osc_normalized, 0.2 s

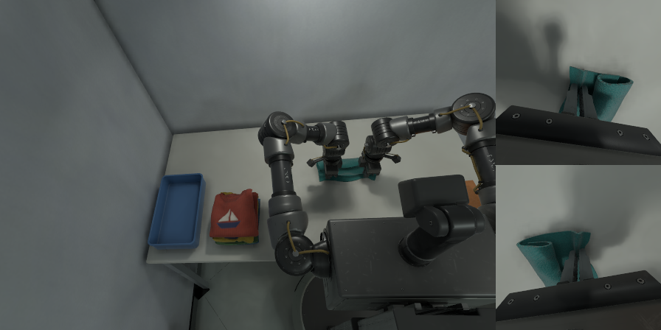R 493 -77 16, 0 0 -100, -100 2 0, 6. L 496 83 16, 0 0 -100, 100 -2 0, 6. Base. Camera -127 278 1074, 55 13 -83, 1 -99 -14

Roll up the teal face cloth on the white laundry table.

[0.000, 0.000, 0.000, 0.000, 0.000, 0.000, 0.87, 0.001, 0.002, 0.002, -0.004, -0.002, 0.002, 0.99, 0.000, 0.000, 0.000]
